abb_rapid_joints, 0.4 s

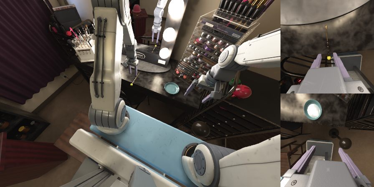R joints -12 4 132 0 44 12, 558 -126 231, 0 0 -100, 0 -100 0, 80. L joints 18 40 109 0 32 -18, 679 315 90, -1 0 -100, 0 -100 0, 40. Torso joints 674. Camera 221 30 659, 47 23 -86, 44 -90 0
T_ROB_R: MoveAbsJ [-12.1,3.6,132.3,0.0,44.0,12.1], vmax, fine, tool0;
T_ROB_R: g_MoveTo 80.0;
T_ROB_L: MoveAbsJ [18.0,39.9,108.6,-0.1,31.8,-18.0], vmax, fine, tool0;
T_ROB_L: g_MoveTo 40.0;
Set_torso [673.6];

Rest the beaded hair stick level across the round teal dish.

T_ROB_L: MoveAbsJ [17.1,49.2,105.3,0.1,25.5,-17.2], vmax, fine, tool0;
